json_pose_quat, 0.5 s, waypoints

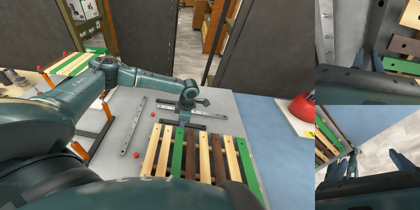R 329 -378 260, 0 0 -100, 0 -100 0, 110. L 492 123 15, 0 0 -100, -95 -31 0, 21. Base. Head 30 45. Camera 100 40 517, 62 35 -70, 49 -87 0
{"right": {"position": [0.329, -0.378, 0.260], "rotation": [0.000, 1.000, -0.001, 0.000], "gripper": 0.110}, "left": {"position": [0.492, 0.123, 0.015], "rotation": [0.001, 0.809, -0.588, 0.002], "gripper": 0.021}, "base": [0.000, 0.000, 0.000], "head": [0.517, 0.780]}

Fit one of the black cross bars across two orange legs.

{"left": {"position": [0.485, 0.156, 0.064], "rotation": [0.001, 0.842, -0.539, 0.002], "gripper": 0.000}, "base": [0.000, 0.000, -0.001]}
